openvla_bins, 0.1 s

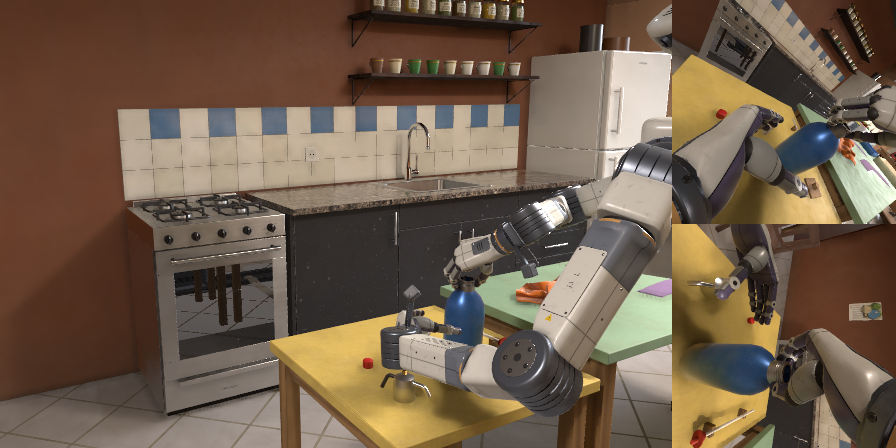R 300 134 1371, 0 63 78, -100 1 0, 30, tips 16 23 124, 23 68 125, 7 68 125, -10 43 56, -22 42 51. L 223 219 1315, 82 9 57, 55 15 -82, 96, tips 15 12 123, 21 -105 124, 4 -106 125, -13 -107 121, -28 -104 102. Base. Camera 641, -1 -98 -20

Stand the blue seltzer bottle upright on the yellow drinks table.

129 129 125 134 123 127 39 128 128 128 128 128 128 128 128 128 128 128 128 128 128 128 128 128 128 128 128 128 255 128 128 128 128 128 128 128 128 128 128 128 128 128 128 128 128 128 128
